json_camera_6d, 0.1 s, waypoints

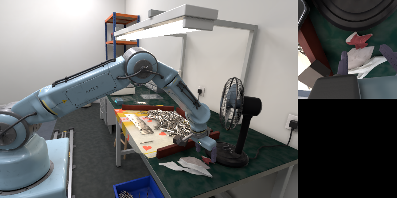R 231 234 758, 17 90 40, 52 27 -81, 72. Base. Camera 470, 4 -96 -28
{"arm": {"position": [0.231, 0.234, 0.758], "rotation": [0.836, -0.347, 0.426, 0.523, 0.267, -0.809], "gripper": 0.072}, "base": [0.000, 0.000, 0.000]}

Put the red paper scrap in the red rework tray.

{"arm": {"position": [0.233, 0.239, 0.764], "rotation": [0.836, -0.347, 0.426, 0.523, 0.267, -0.809], "gripper": 0.072}, "base": [0.000, 0.000, 0.000]}
